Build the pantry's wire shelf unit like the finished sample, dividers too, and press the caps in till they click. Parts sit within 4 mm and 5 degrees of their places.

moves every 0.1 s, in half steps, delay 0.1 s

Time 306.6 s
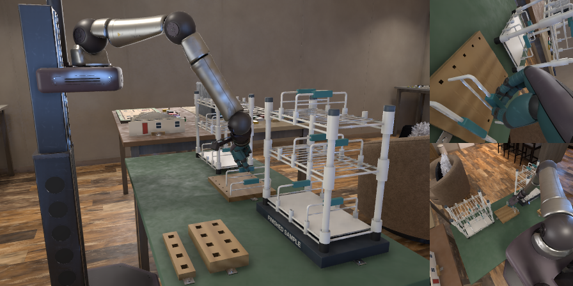C513 R528594549540591514467500594008t515534625i524557626m506557626r490541557l479541552e474471519

Rm500495498r500502499l500501499
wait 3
R498498502
hold
hold
Rl501500501
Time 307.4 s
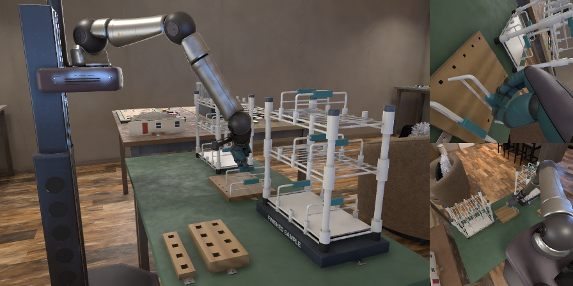C513 R528594549540591514467500594008t515534625i524557625m506557626r490543556l478542551e474471519

R498498502
hold
hold
Rl501499501
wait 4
R498482500
R498464502
R498436502
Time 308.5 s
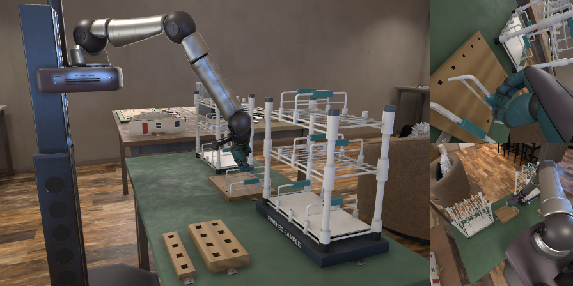C513 R528593549540591514467500594008t515534625i524557625m506557626r490543556l479541552e474471519

R496412504
R495386506e484398502
R495368510e477384508
R494356515e471378511
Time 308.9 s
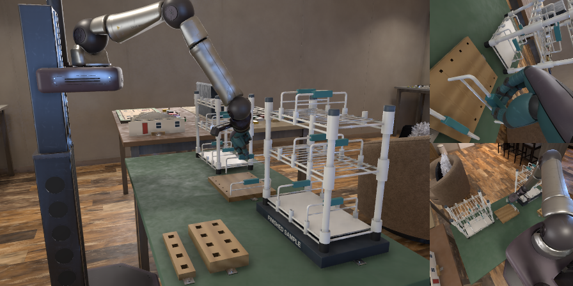C513 R528579549540591514467500594008t515534625i524557625m506557626r490543556l479541552e473460520

R492352521e466378520
R489352529e461380526
R488354537500498500500e456386532
R485358547
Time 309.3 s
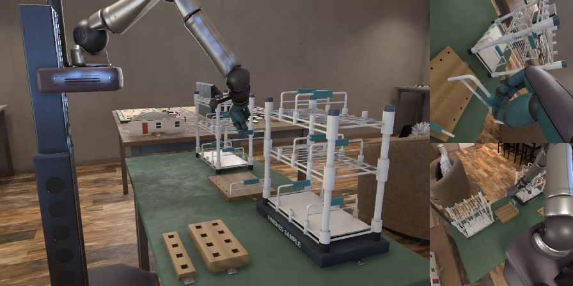C513 R527557553540591514467500594008t515534625i524557625m506557626r490543556l479541552e467440522

R482364558
R476374574502498500500
R472386590
R468406607e454430553
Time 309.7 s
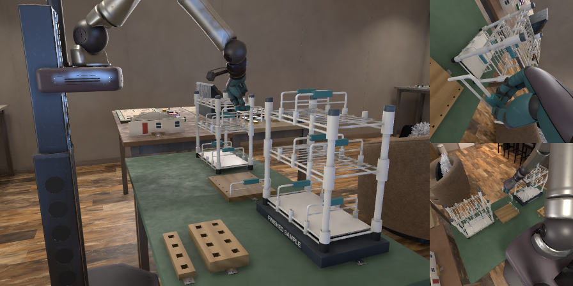C513 R525535562540590514466500594008t515534625i524557625m506557626r490543556l479541552e460423529

R465426621e462442554
R462446633e470456553
R459460638500498500500e476464556
R459468640e482474556
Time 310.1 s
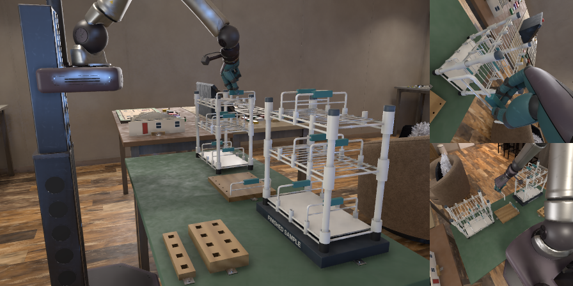C513 R520524581540591515466500594008t515534625i524557625m506557626r490543556l479541552e453412537

R461470641
R463470641502498500500
R463470643
R465470643
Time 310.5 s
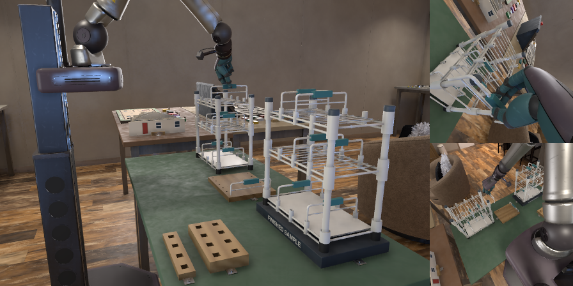C513 R514519603539591515465500594008t515534625i524557625m506557626r490543556l479541552e450408547

R465472643e491492561
R467470641e493496564
R469470641e493500566
R468470643502498498500e492504572
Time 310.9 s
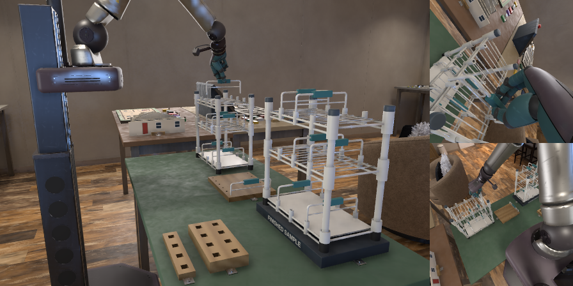C513 R508515626539591516464499593008t515534625i524557625m506557626r490543556l479541552e448407557

R470474644e492508578
R470482644e495516582
R471494640e499522584
R473514622e508532577
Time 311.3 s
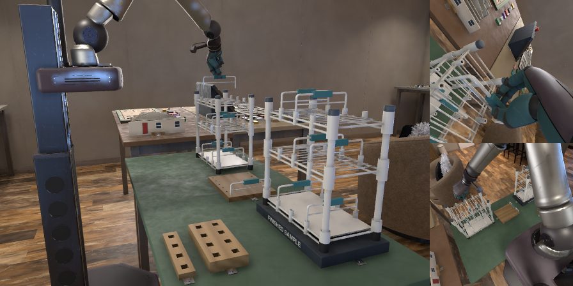C513 R504512649539590516464499593008t515534625i524557625m506557626r490543556l479541552e447407569

R477532600e515538566
R485544565e521540545
R492542535e523534525
R495530512e519524510
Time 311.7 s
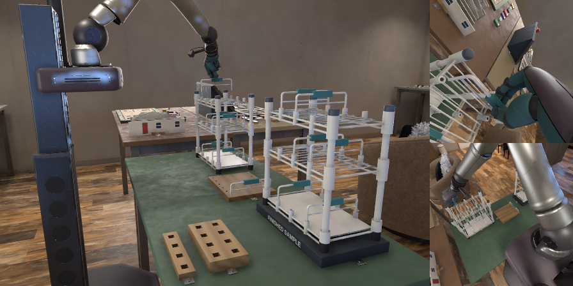C513 R501517665539590516464499593008t515534625i524557625m506557626r490543556l479541552e448412580

Re512512503
hold
hold
hold
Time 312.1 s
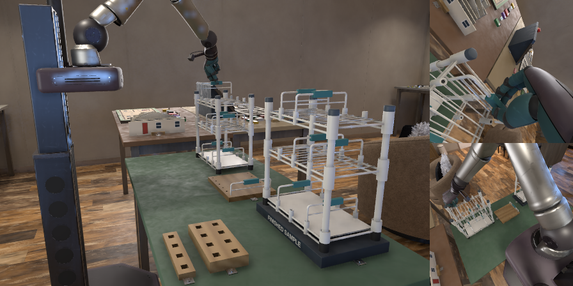C513 R501520666540590517464499593008t515534625i524557625m506557626r490543556l479541552e450415581

hold
hold
R500498496
R501498494
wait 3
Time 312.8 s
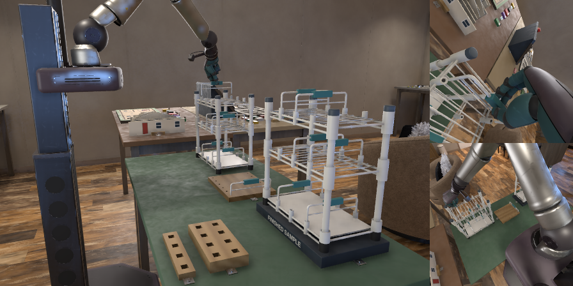C513 R501520666540590517464499593008t515534625i524557625m506557626r490543556l479541552e451415581

hold
R496500496500498500500t501506499i499497499m500497499
R495504493
R495508493
R497512494i500497499
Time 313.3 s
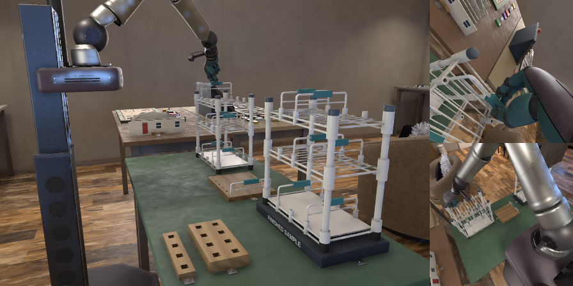C513 R501520666539590517463499593009t515534625i523557626m506557626r490543556l479541552e451415580

R498516496
R498518498t500504499i500498499m500498499
R498516498
R498514498
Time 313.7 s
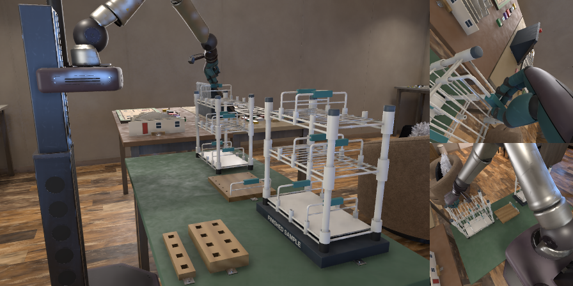C513 R501523665539590517463499593009t515534625i524558625m506557626r490543556l479541552e452417580

R498512498
hold
hold
hold
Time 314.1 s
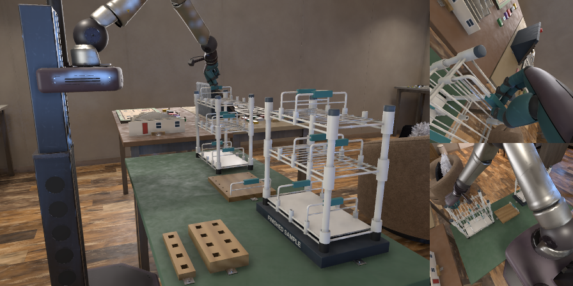C513 R501525665539590517463499593009t515534625i524558625m507558626r490543556l479541552e453418580

R498498496
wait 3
R500498496
hold
hold
R498498496t500499500i500501500m500501500
hold
hold
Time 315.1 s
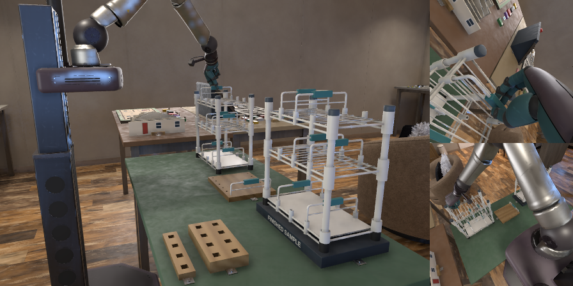C513 R501526665539590517463499593011t515533625i524558625m507558626r490543556l479541552e454418580

Rt500499500i500501500m500501500
hold
hold
Ri500501500m500501500
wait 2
Rt500495499i500507500m500507499r500497510l500499505
hold
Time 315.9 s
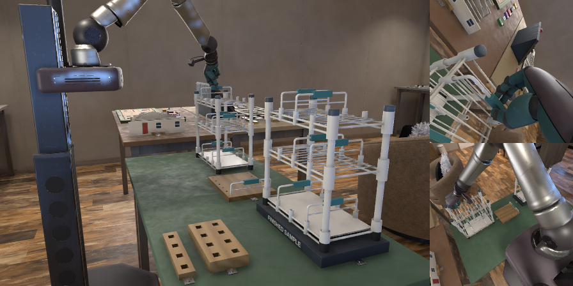C513 R501526665539590517463499593014t515532625i524560625m507560626r490543556l479541552e454418580

Ri500505500l500499503
Rr500500502l500500502
hold
Rl500500502
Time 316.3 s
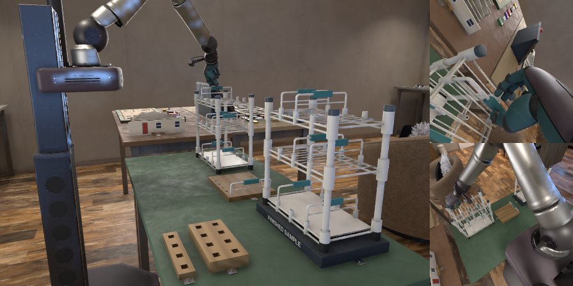C513 R501526665539590517463499593025t515527624i524567625m507567625r490540566l479540557e454418580

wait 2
R498498498t500505500i500495500m500495500
R498498500
Ri500495500m500495500
Rt500504500i500495500m500495500
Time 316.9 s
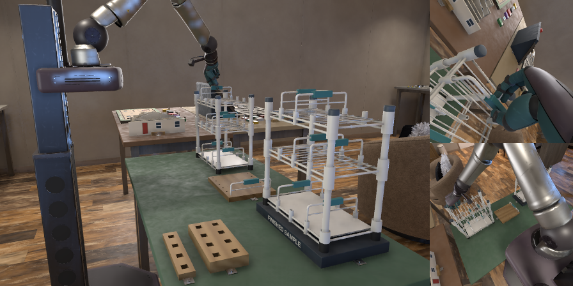C513 R501525665539590517463499593017t515531624i524562625m507562625r490540566l478540559e454418580

Ri500495500m500495500
Rt500504500i500495500m500495500
Rt500499500i500494500m500497500
Rt500501499i500499499m500500499
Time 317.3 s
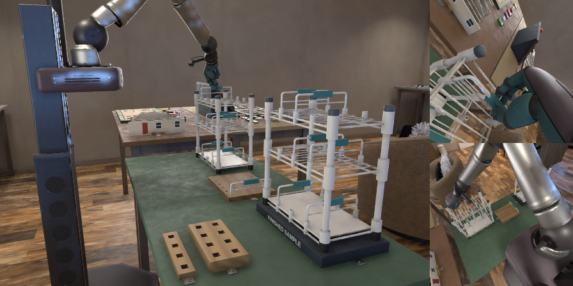C513 R501525666539590517463499593010t515533625i524557626m507557626r490540566l478540559e453418581

Rr500501499
Rl500500499
Rt500502500
Rr500500499
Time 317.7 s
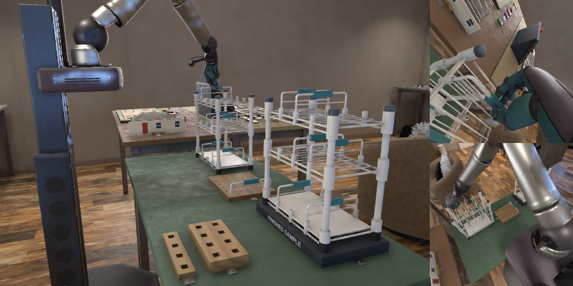C513 R501526666539590517463499593011t515533624i524558625m507558625r490541565l478540559e454418581

hold
Rl501500500
hold
hold
hold
hold
Rl500500499
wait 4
Rt500499500i500501500m500501500
hold
hold
Rt500499500i500501500m500501500
Rt500499500
Rt500498500
Ri500501500m500501500
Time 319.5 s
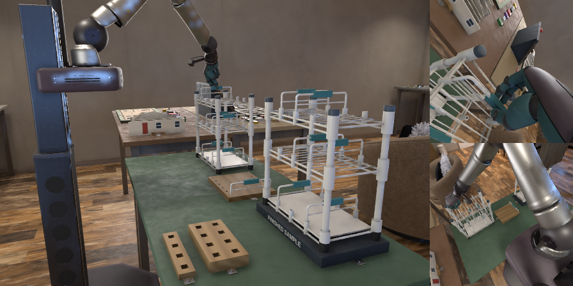C513 R501526666539590517463499593014t515531624i524559625m507560625r490540564l479540557e454418581

Rt500498500
Rt500498500
Rt500498500i500501500m500501500
Rt500498500
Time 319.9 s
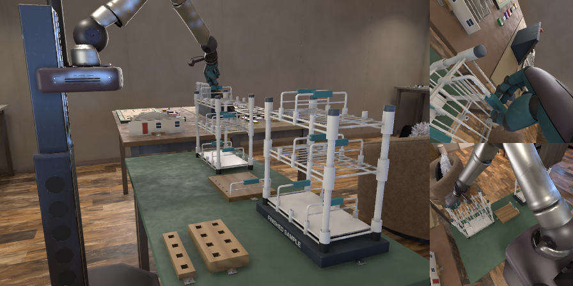C513 R501526666539590517463499593017t515529624i524560625m507561625r490540564l479540557e454418581

Rt500498500
Rt500498500i500501500m500501500
Rt499498500
Rt501500500i499506501m499505501r500500502l500500502
Rt501501500
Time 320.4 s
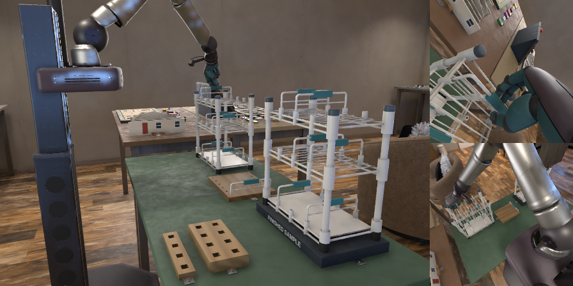C513 R501526666539590517463499593021t514526625i524562625m507562625r490540564l479540557e454418581

Ri500504500m500504500
hold
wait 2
Rt500506500i500495500m500495500
hold
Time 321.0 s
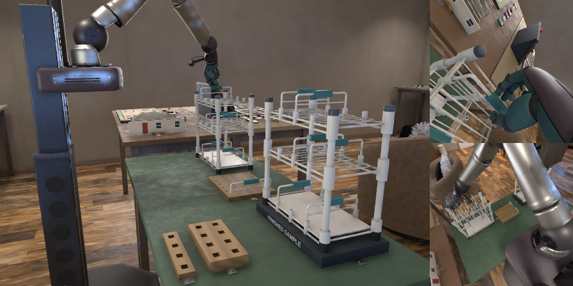C513 R501526666539590517463499593025t515527624i524567625m507567625r490540566l479540559e454418581

Rt500506500i500495500m500495500
Rt500505500i500495500m500495500
Rt500504500i500495500m500495500
Rt500505500i500494500m500495500
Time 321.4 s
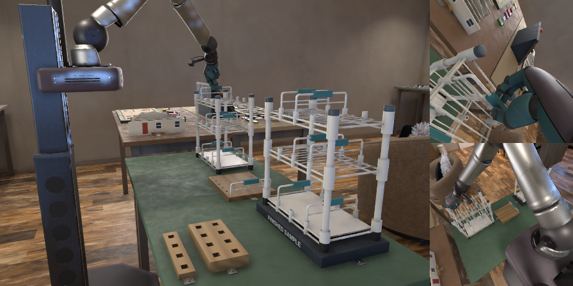C513 R501526666539590517463499593012t515534625i524561626m507561625r490540566l479540559e454418581

Rt500502499i499499499m500500499
Ri499500499r500500499
Rl500500499
hold
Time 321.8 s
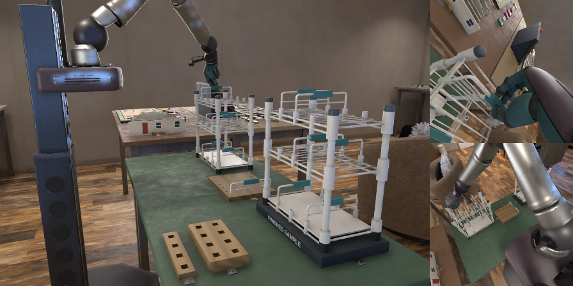C513 R501526665539590517463499593010t515534625i524559625m507559625r490540566l479540559e454418581

hold
hold
hold
hold
Rm500499500r500500499
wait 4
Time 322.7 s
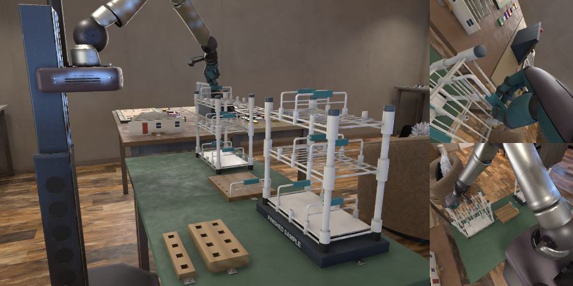C513 R501526666539590517463499593010t515534624i524559625m507560625r490540564l478540558e454418581

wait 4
R498498496
R499498494
hold
R501498494
hold
hold
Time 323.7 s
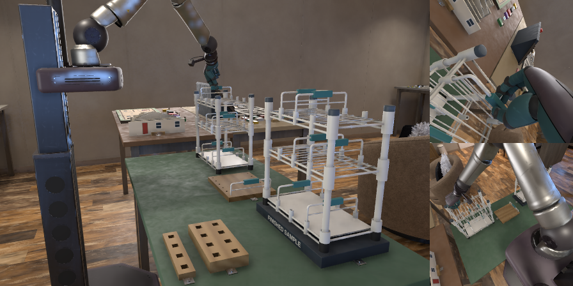C513 R501526665539590517463499593010t515534624i524559625m507560625r490540564l478540558e454418580

R498498496t500499500i500501500m500501500
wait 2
Rt500499500i500501500
Rm500501500
Rt500499500
Rt500499500i500501500
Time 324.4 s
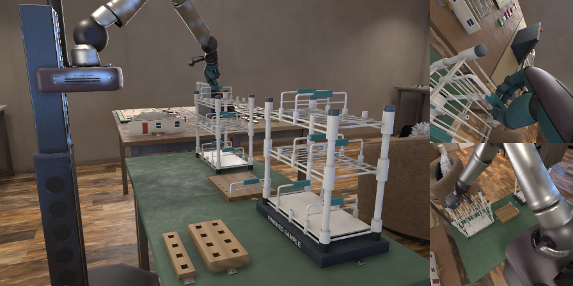C513 R501526665539590517463499593013t515533624i524561625m507561625r490540564l478540558e454418580

Rt500499500m500501500
Rt500499500
Rt500499500i500501500
Rt500499500m500501500
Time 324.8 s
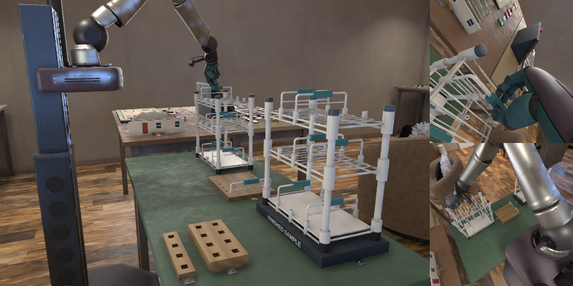C513 R501526665539590517463499593015t515532624i524562625m507562625r490540564l478540558e454418580

Rt500499500
Rt500499500i500501500
Rt500498500m500501500
Rt500496500i500504500m500504500r500500502l500500501
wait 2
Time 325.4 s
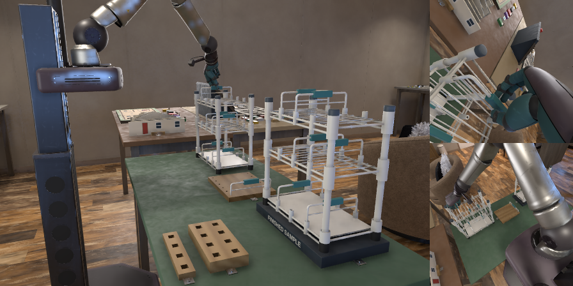C513 R501526665539590517463499593020t515529624i524564625m507564625r490540565l478540558e454418580

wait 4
R498496498
R498494498
R498490498
R498478498
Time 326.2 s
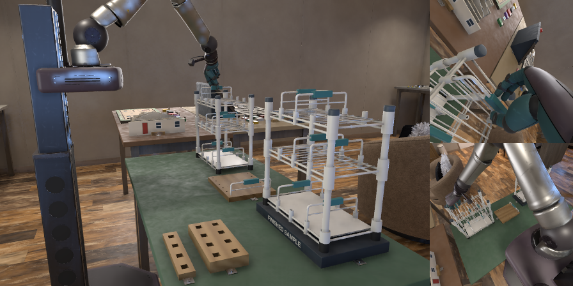C513 R501525665539590517463499593025t515527624i524567625m507567625r490540566l478540559e453418580

R499462494
R500440482e471466487
R500426462e465454472
R506434424e470452446
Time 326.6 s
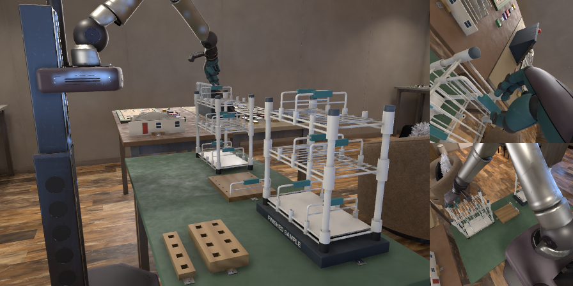C513 R501519664540590517463499593025t515527624i524567625m507567625r490540566l478540559e451415580

R508456388500502498500e480456427
R511486362e491468415
R512506350e500478409
R512520348e503488412
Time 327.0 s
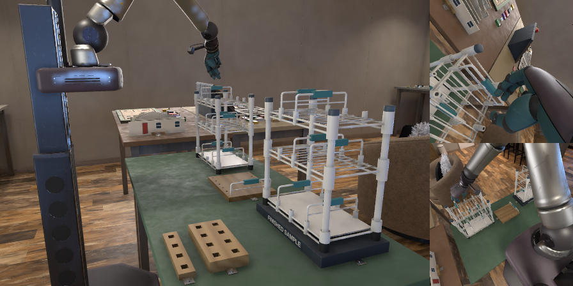C513 R502513648541590517463499593025t515527624i524567625m507567625r490540566l478540559e447408570

R512528348e507494414
R514530351500500498500
R516532351
R520534351500502498500
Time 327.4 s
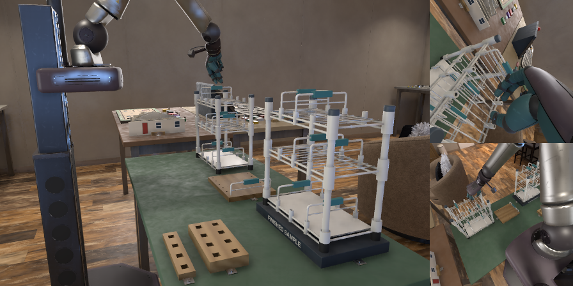C513 R505517624541590517463499593025t515527624i524567625m507567625r490540566l478540559e448406556

R522534350500502498500e510512429
R526534350e512516429
R530534352500502498500e513522431
R536534355e517526437
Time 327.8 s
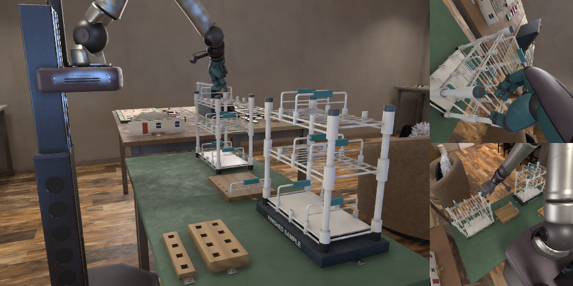C513 R509522601542589517464499593025t515527624i524567625m507567625r490540566l478540559e449407544

R540534355500502498500e519530440
R543534358e520536442
R545534358500502498500e522540444
R549538360e526548444
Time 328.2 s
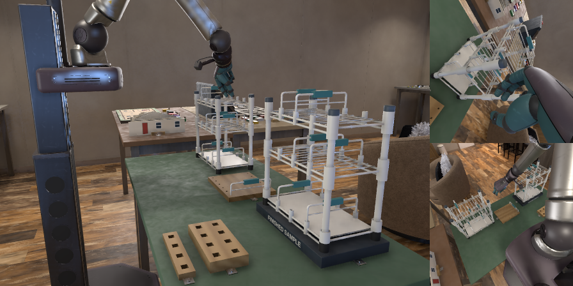C513 R516528578543589517465499594025t515527624i524567625m507567625r490540566l478540559e451412534

R551546365498502498500e532556445
R550562375
R547580384500502496500
R539600402
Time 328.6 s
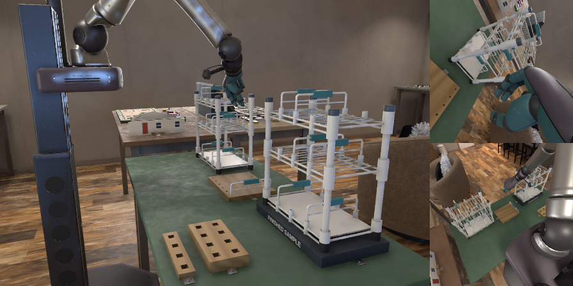C513 R524536557544588516466500594025t515527624i524567625m507567625r490540566l478540559e456420525

R533616415
R525630434e545618457
R520638446498502498500e540624460
R514644459498502496500
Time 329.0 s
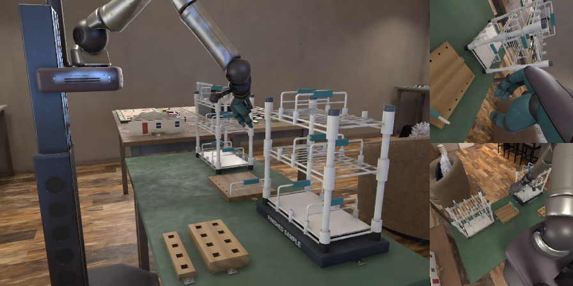C513 R530554544545588517466499594025t515527624i524567625m507567625r490540566l478540559e464436518

R509648471
R504650478
R501648486e519640488
R501636492
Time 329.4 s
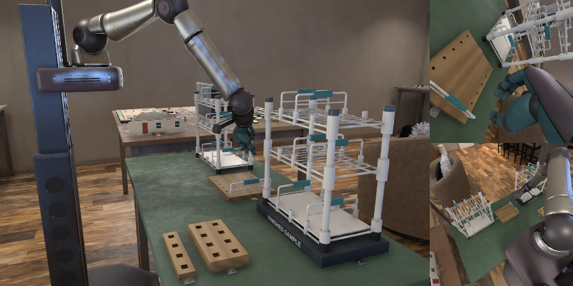C513 R532578538546587517467500594025t515527624i524567625m507567625r490540566l478540559e469457513

R498620496500502498500
R498594498
R498570500
R498542502
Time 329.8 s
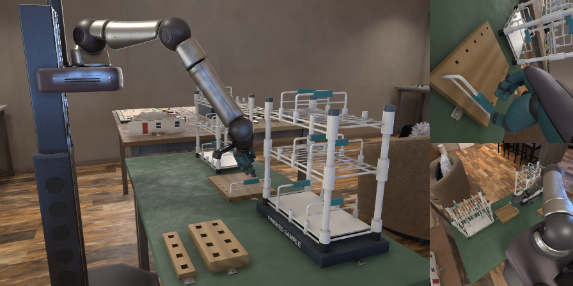C513 R532597538547587516467500594025t515527624i524567625m507567625r490540566l478540559e471476513

hold
hold
hold
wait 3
R498498504
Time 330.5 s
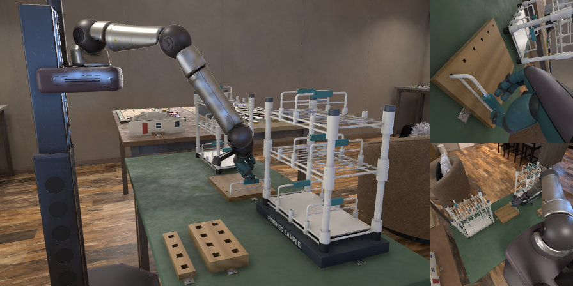C513 R532601538547587516467500595025t515527624i524567625m507567625r490540566l478540559e471482513

hold
hold
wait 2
R498502500t500506500i500495500m500495500
R498508500
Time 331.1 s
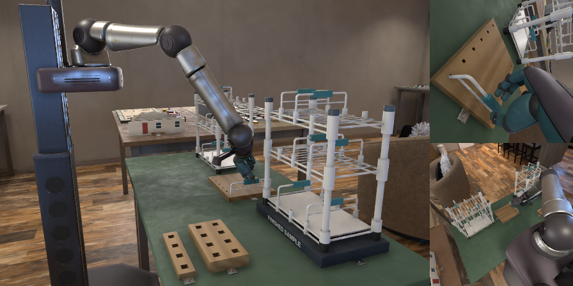C513 R532601538547587516467500595025t515527624i524567625m507567625r490540566l478540559e471482513

R498510500t500506500i500495500m500495500
R498510500t500505500i500495500m500495500
Rt500504500i500495500m500495500
Rt500504500i500495500m500495500
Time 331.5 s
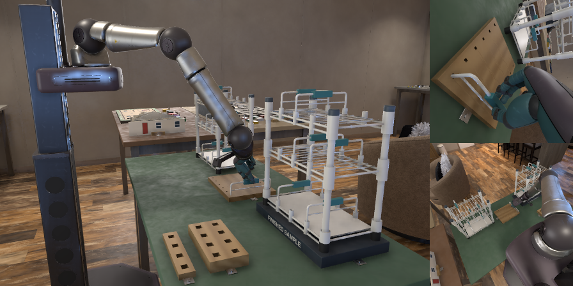C513 R532602538547587516467500595011t515534625i524560626m507560625r490540566l478540559e471483514

Rt500502499i500499499m499499499
Rt501507498i499498499m499499499r500500498l501500499
Rt501510496i499497498m499497498r500500497l501500497
Rt501509497i499496499
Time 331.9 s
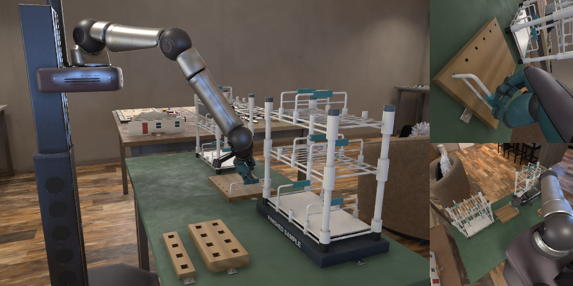C513 R532602538547587516467500595009t515535624i524559625m506559625r490540565l479540559e471484514

R498496502i499495499r500500497l500500498
R498490500r500500497l500500498
R498480500l500500498
R498470500r500500497l501501498
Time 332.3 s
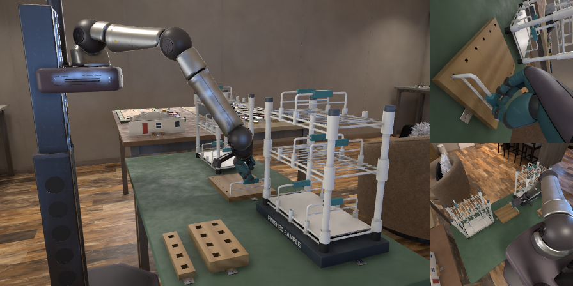C513 R532602538547587516467500595008t514535624i523558626m506559625r491540561l479540555e471483514

R498462500
R500458500r499500497l500501498
R498464500
R500472500
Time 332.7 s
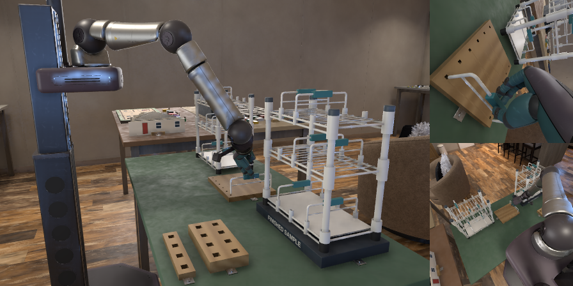C513 R532597538547587516467500595008t515535624i523558626m506559625r490540558l479541553e471478513

Rr500501499l500501498
hold
hold
Rr500501499
hold
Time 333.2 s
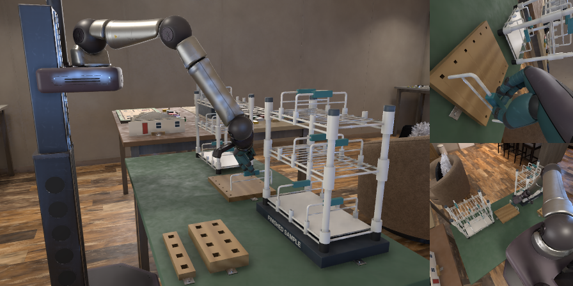C513 R532594538547587516467500595008t515535624i523558626m506559625r490542556l478542551e471475513

hold
Rr500501500l501500501
hold
hold
Rl501499501
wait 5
R498482502e497486492
R496462502
R496432502
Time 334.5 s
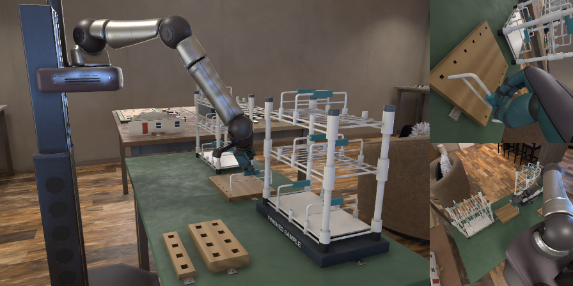C513 R532593538547587516467500595008t515535624i523558626m506559625r490542557l479541552e471475513

R496408504500498500500
R495382508
R493364511e481380506
R490352517e473372509
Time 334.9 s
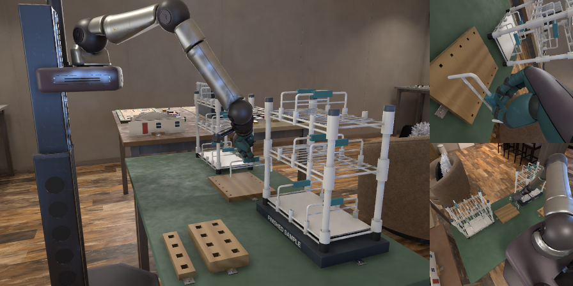C513 R532579538547587516467500594008t515535624i523558626m506559625r490542557l479541552e470463512

R486350523e466370516
R480350532500498500500e461372524
R475354542e458376532
R470360555e454382537
